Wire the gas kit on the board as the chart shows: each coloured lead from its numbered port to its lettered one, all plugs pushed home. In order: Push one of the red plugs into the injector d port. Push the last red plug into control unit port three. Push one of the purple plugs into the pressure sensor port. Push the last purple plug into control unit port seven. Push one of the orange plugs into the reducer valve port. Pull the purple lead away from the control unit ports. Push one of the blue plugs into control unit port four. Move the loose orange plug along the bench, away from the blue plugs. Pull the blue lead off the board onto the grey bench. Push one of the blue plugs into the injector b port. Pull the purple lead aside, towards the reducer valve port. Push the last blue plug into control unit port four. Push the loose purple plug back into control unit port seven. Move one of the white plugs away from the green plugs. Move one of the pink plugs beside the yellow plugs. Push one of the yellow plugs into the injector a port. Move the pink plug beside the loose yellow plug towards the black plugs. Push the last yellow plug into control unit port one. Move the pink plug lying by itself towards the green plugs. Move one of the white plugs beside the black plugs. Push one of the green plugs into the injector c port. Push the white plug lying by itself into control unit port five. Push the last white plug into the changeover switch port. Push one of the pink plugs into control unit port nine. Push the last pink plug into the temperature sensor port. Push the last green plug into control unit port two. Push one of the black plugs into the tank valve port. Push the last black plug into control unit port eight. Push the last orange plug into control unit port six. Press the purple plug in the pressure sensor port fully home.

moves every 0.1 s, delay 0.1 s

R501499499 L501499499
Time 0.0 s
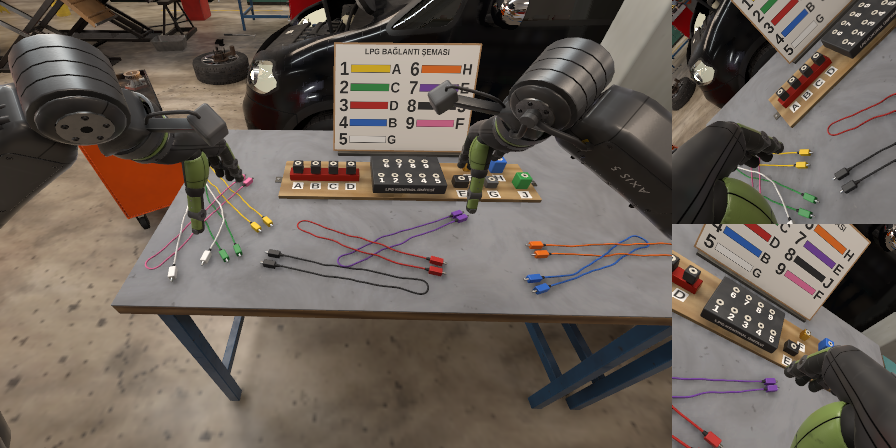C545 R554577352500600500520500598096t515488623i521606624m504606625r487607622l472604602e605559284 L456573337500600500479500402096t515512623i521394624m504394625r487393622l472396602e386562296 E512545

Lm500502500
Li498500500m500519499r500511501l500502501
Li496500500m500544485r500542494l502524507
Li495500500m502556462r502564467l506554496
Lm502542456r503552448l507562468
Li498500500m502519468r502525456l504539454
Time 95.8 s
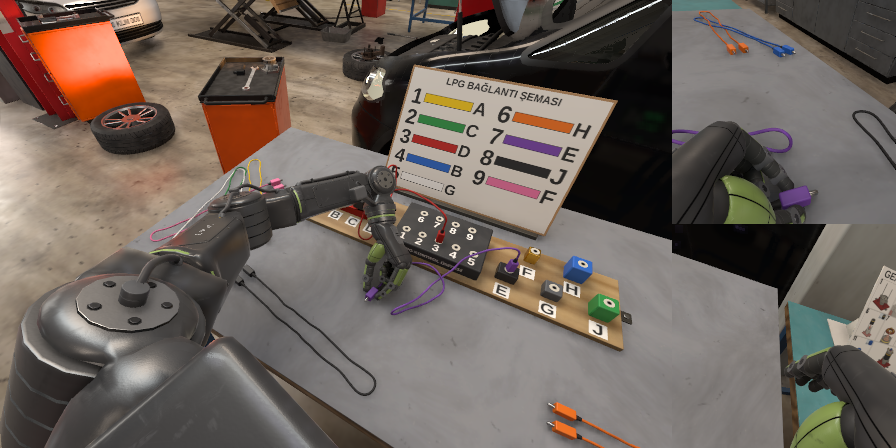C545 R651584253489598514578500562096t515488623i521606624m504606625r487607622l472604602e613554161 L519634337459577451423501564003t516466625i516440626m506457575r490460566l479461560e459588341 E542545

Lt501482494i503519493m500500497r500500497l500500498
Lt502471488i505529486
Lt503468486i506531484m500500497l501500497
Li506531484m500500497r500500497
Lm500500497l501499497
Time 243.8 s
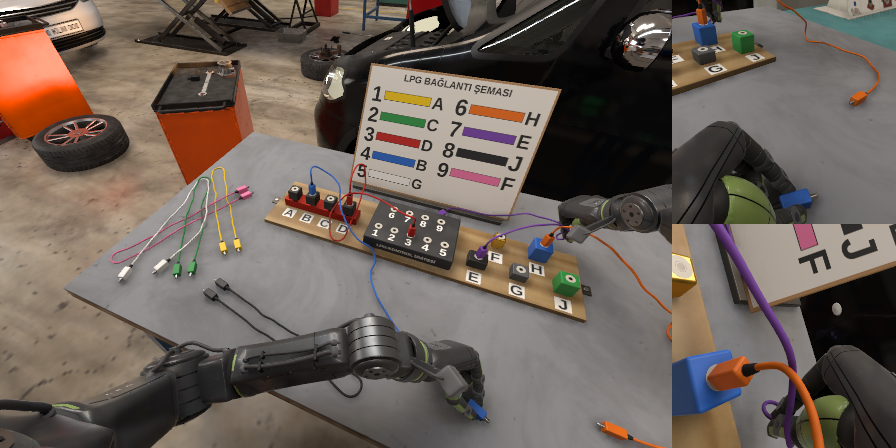C545 R631627367533594507479500598000t515544625i517553626m506545563r490543556l478542551e619557269 L554634285543577452426499433002t517467625i516444625m506456569r490460561l479460555e441620287 E512545

Lm500500497l500500498e498495508
Lm500500497r500499497l500500498e495486521
Le495480529
Lm500500497r500499498l500499498e496477530
L499502500e498475529
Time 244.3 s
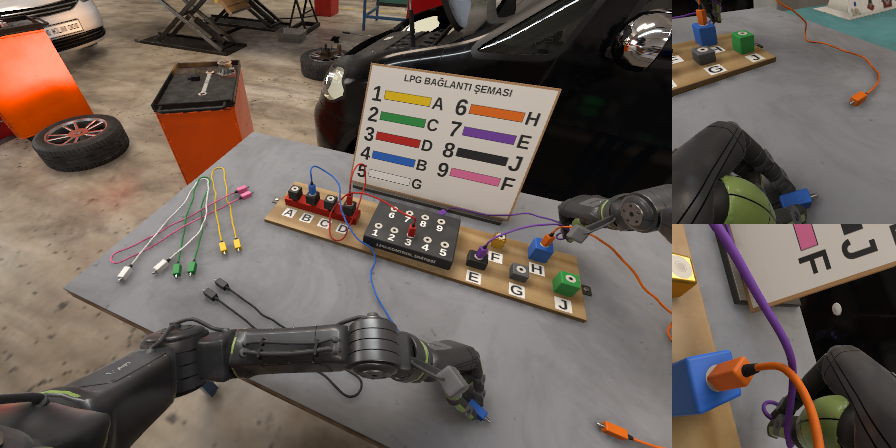C545 R631627367533594507479500598000t515544625i517553626m506545563r490543556l478542551e619557269 L554634285543577452426500433002t517467625i516444625m506456566r490459558l479460553e440615294 E512545

Le499473527
Lm500499498r500499499l500499499e501472525
L499502501e503472524
Le504476520
hold
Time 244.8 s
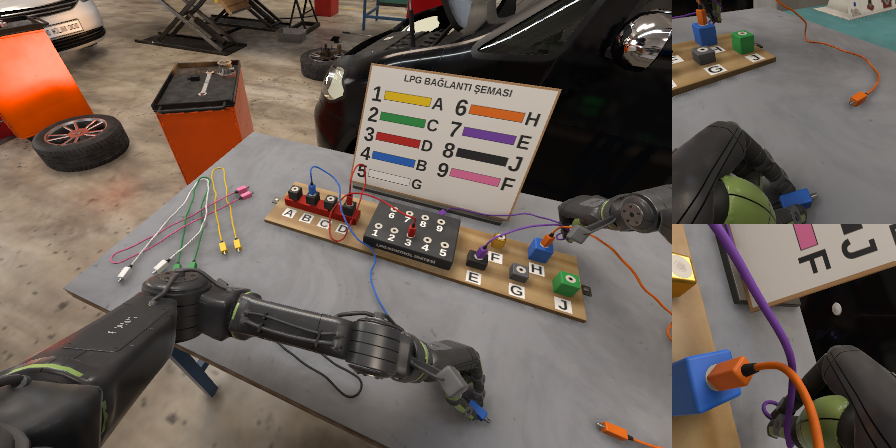C545 R631627367533594507479500598000t515544625i517553626m506545563r490543556l478542551e619557268 L554634285543576452426499433002t517467625i516444625m506455562r490458556l478458551e440600308 E512545

hold
hold
L499494500
L500484500e503491506
L501471499503500502500t501471488i505525488r499499499e509481512
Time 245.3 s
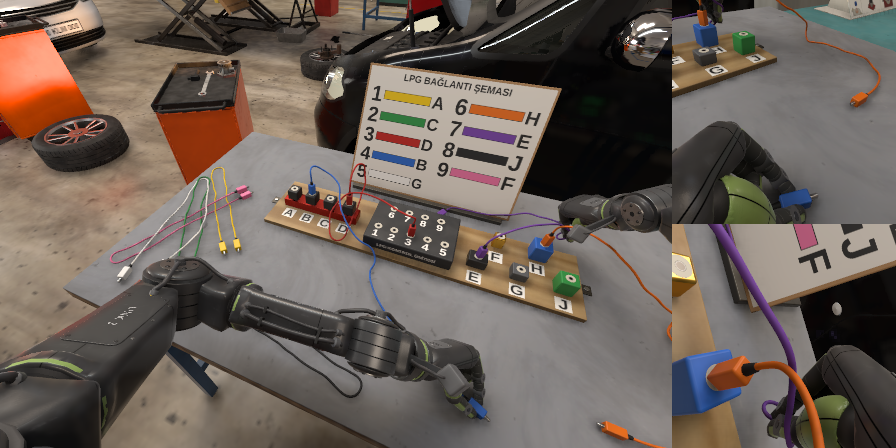C545 R631627367533594507479500598000t515544625i517553626m506545563r490543556l478542551e619557268 L554632285543577452426499433002t516466625i516444625m506455562r490458556l478458551e440597311 E512545

L500463500506501505500t500479493i503518493
L501462505510502508500t500483494i503514494
L502465511513503511500t501480493i503518493r500499500
L502472520514504512500t502477491i504522490
L502480526514504512500t503475490i505525488
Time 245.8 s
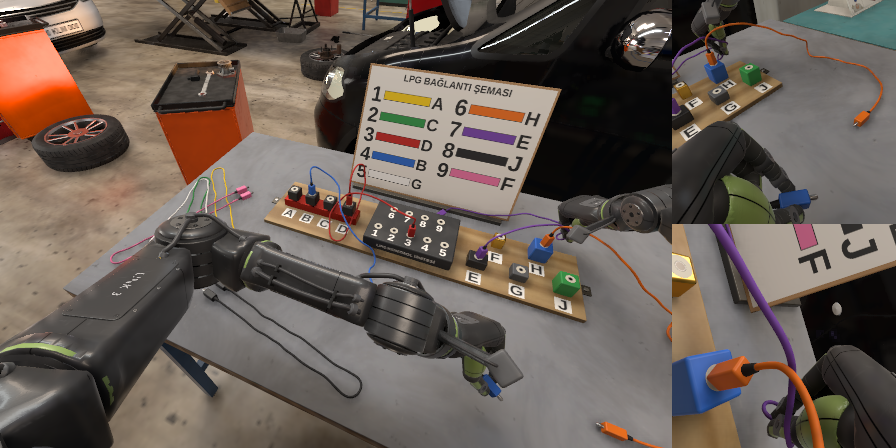C545 R631627367533594507479500598000t515544625i517553626m506545563r490543556l478542551e619557268 L554615289530589465424500435002t515466624i516443626m506455562r490457556l478458551e449582319 E512545

L502484529514503511500t503477491i505523489e517461509
L502486530514503511500t502485495i502515494
L502487530514503511500
L502488529514503511500
L503490529515503511500
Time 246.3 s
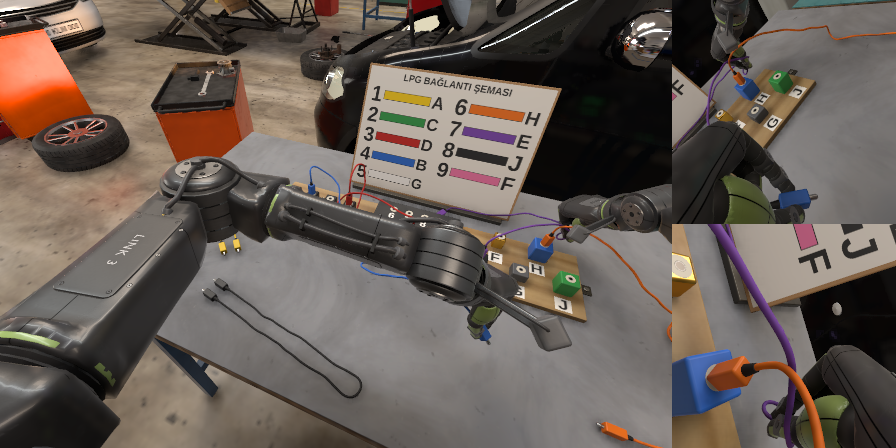C545 R631627367533594507479500598000t515544625i517553626m506545563r490543556l478542551e619556268 L555608306508599488420499440002t515466624i516443625m506455562r490457556l478458551e457562324 E512545

L503491530515503511500t502484495i503516494
L502492529515503510500
L501493529515503510500e516480496
L501494529515503510500t502480493i503519492
L502496529515504510500t502483495i502516494e513494496
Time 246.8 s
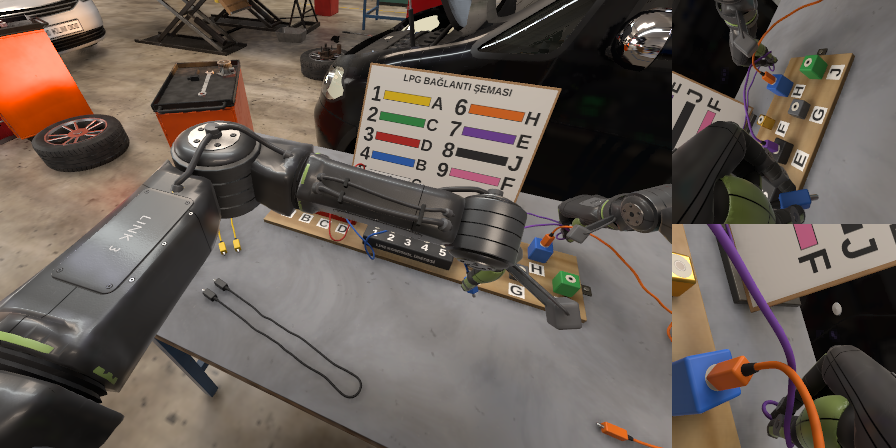C545 R630627367533594507479500598000t515544625i517553626m506545563r490543556l478542551e618556268 L556604324487598516417499444002t515466625i517443625m506455562r490457556l478458551e466550323 E512545

L502497529515504509500t502480493i502519492e514507496
L501498529516503509500t503478491i503522490e512515497
Re499501502 L501500529516503509500t503475490i505525489e512519496
L501501529516503509500t504472488i506527487e510518496
L500505528516503509500t504470486i506530484e510522495
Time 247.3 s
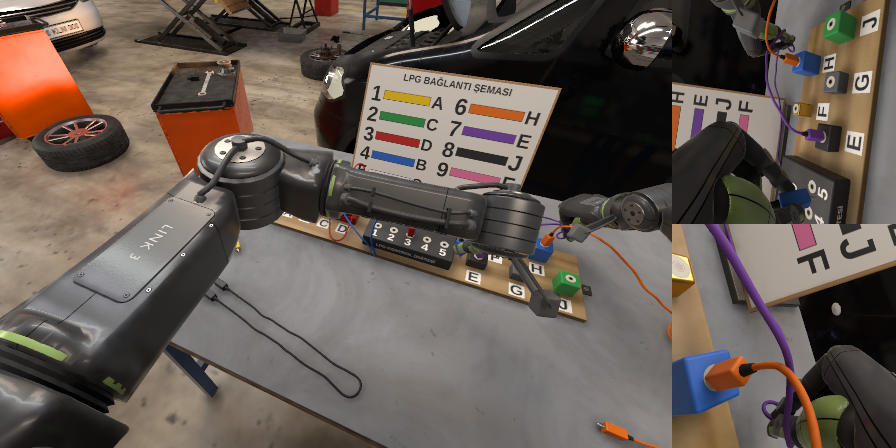C545 R630626367533594507479500598000t515544625i517553626m506545563r490543556l478542551e619556268 L557603341473586544414498450002t516465624i516443625m506455562r490457556l478458551e472552321 E512545

L498506528516503509500e507524495
L495512526516503508500e503527495
L490519524514503507500e499531496
L488519522509502505500e493527497
L488518520505501502500t503477491i504523489
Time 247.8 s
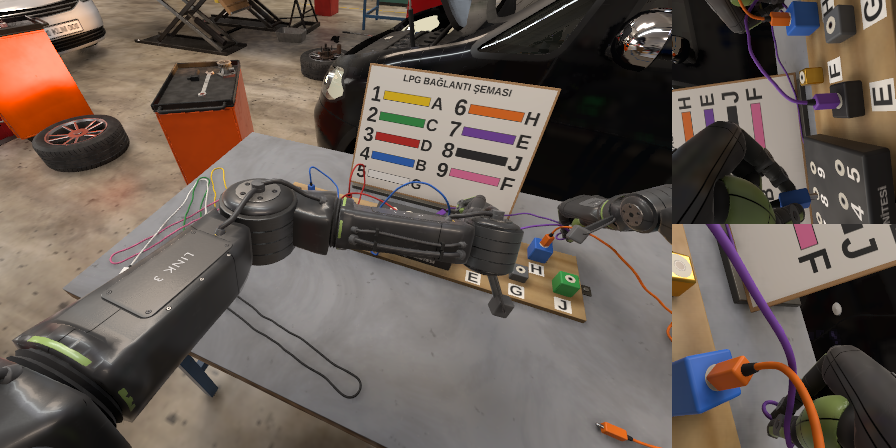C545 R630627367533594507479500598000t515544625i517553626m506545563r490543556l478542551e618556268 L554610357464566566411498454001t516465624i516443625m506455562r490457556l478458551e474566318 E512545

L490514515t502486495i502515494
L493510510t502487496
L496504504
hold
hold
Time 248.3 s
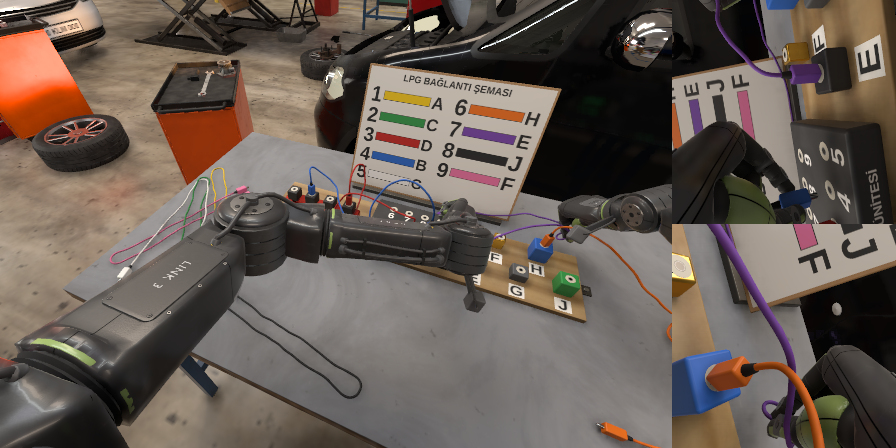C545 R630627366533594507479500598000t515544625i517553626m506545563r490543556l478542551e618556268 L551616363464564568411498454003t516466625i516443625m506455562r490457556l478458551e471572318 E512545

hold
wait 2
L499503498
L500507496e501511496
L500506496e501512496
L499504498e500509497
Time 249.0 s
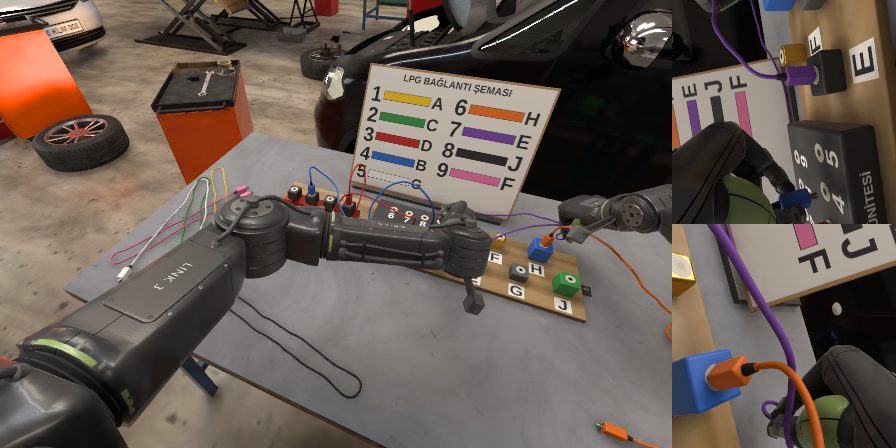C545 R630627366533594507479500598000t515544625i517553626m506545563r490543556l478542551e618556268 L551618363464564568411498454003t516467625i516443625m506455562r490457556l478458551e471574318 E512545

L499503499e500507497
L498503500e500505498
Le501502499
L498501499t502482494i503517494
Lt502479492i504520492
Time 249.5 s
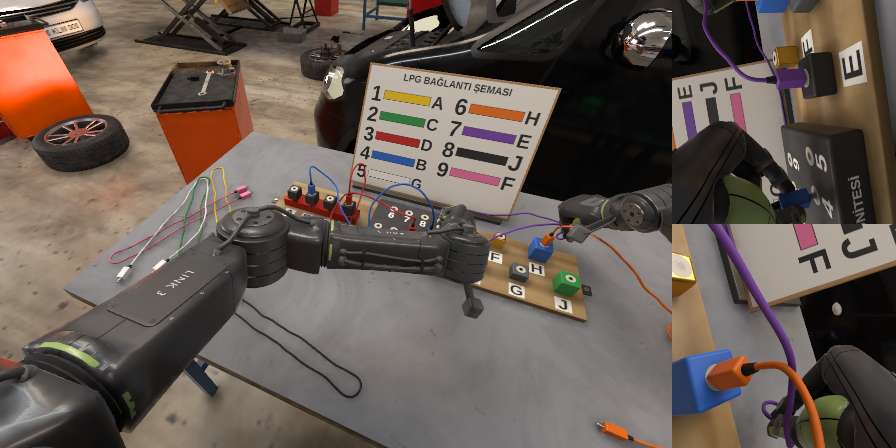C545 R630627367533594507479500598000t515544625i517553626m506545563r490543556l478542551e618556268 L551619363464564568411499454003t516466625i516443625m506455562r490457556l478458551e471577317 E512545

Lt502476491i504523490
Lt503474490i503527487
L497500499500500500500t504472488i499530484
Lt506471487i503531483
L498499500t505478491i503523489
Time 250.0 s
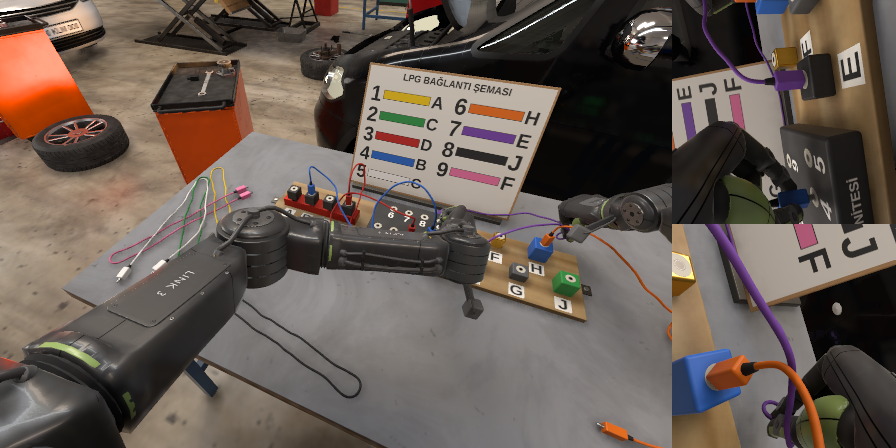C545 R630627367533594507479500598000t515544625i517553626m506545563r490543556l478542551e618556268 L551619362464564568411499454001t514465624i517442626m506455562r490457556l478458551e470577317 E512545

Lt504486495i502516494
Lt504486496i502515495
R499499499
hold
Lt505482494i503517493
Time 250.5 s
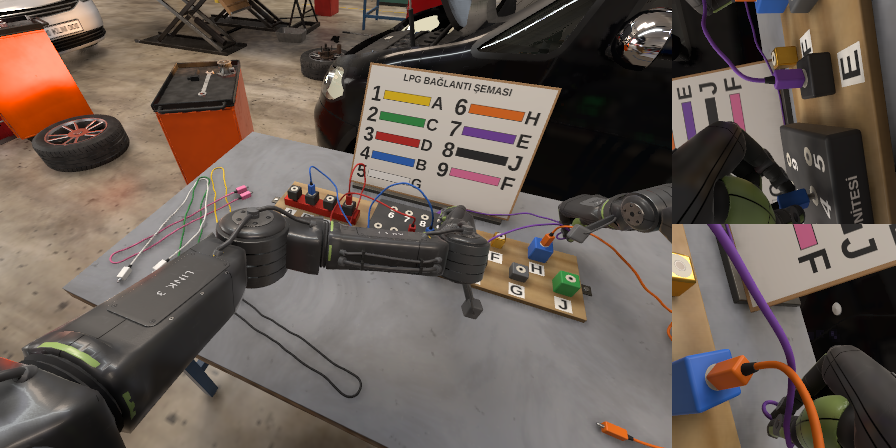C545 R631627367533594507479500598000t515544625i517553626m506545563r490543556l478542551e618556268 L551619362464564568411499454003t515466625i516443626m506455562r490457556l478458551e471577317 E512545

Lt505477491i504522490
L498501499t506474489i505524488
L498503499t505471488i505527487
L497504499t506469486i506529485
L497504500
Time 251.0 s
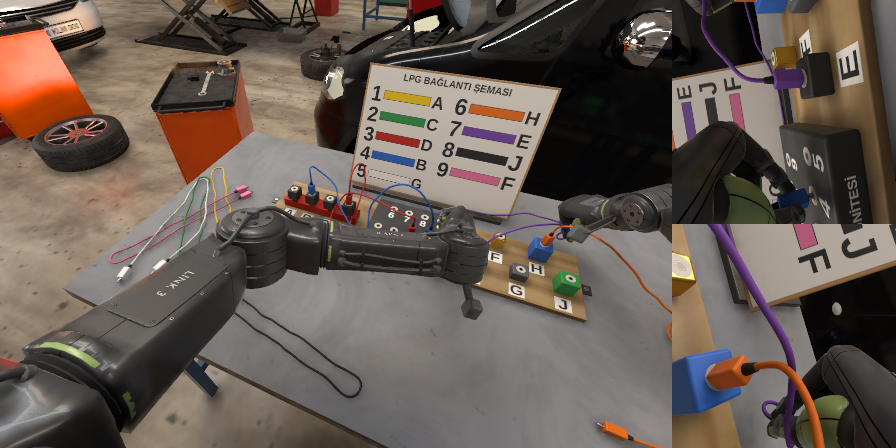C545 R631627367533594507479500598000t515544625i517553626m506545563r490543556l478542551e618556268 L551620362464564568411499454002t516466624i516443625m506455562r490457556l478458551e471577317 E512545

hold
L497503500
hold
hold
L497504500
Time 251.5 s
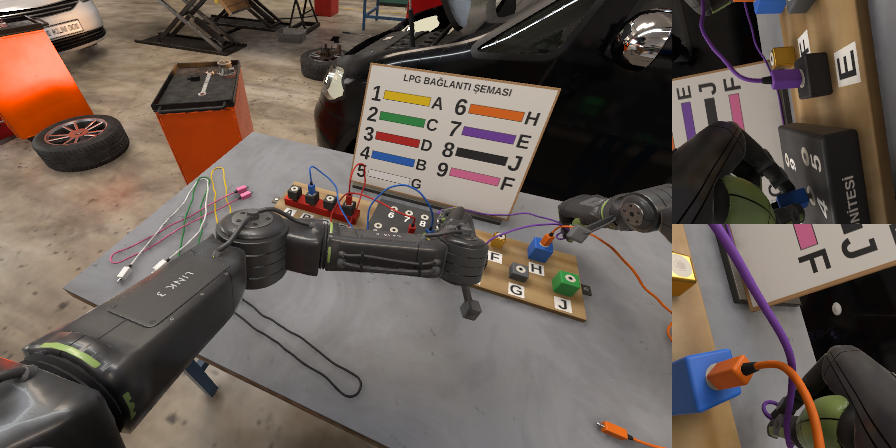C545 R631627367533594507479500598000t515544625i517553626m506545563r490543556l478542551e618556268 L551620362464563569411499454002t516465624i516443625m506455562r490457556l478458551e470577317 E512545

L497505500
L497506501
L497506501
hold
hold
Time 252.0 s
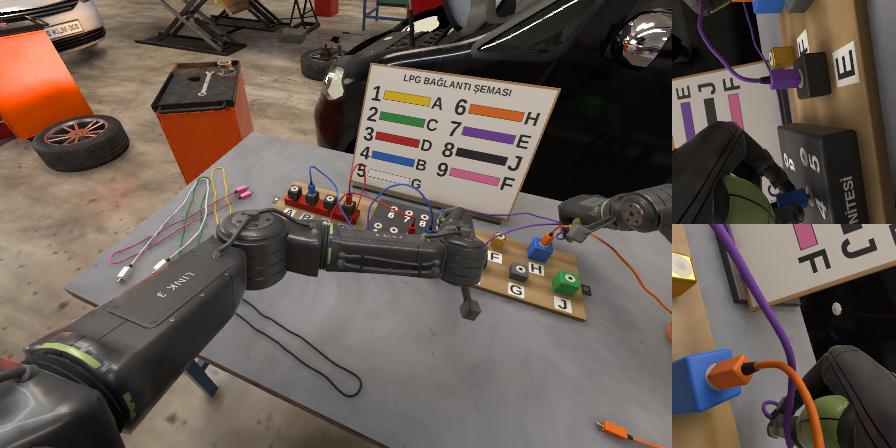C545 R631626367533594507479500598000t515544625i517553626m506545563r490543556l478542551e618556269 L551621363464563569411499454001t515465624i516443625m506455562r490457556l478458551e471578317 E512545

hold
L496507500
L496508501
L496509501
L496508501
L496508500
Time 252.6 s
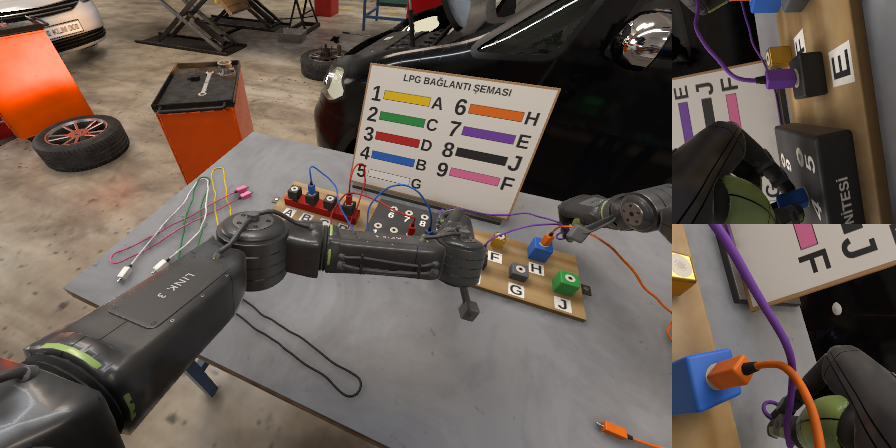C545 R631627367533594507479500598000t515544625i517553626m506545563r490543556l478542551e618556269 L551622363464563569411499455001t515465624i516443625m506455562r490457556l478458551e470578317 E512545

hold
hold
hold
L498504500
L499500500t508470487
L500499500
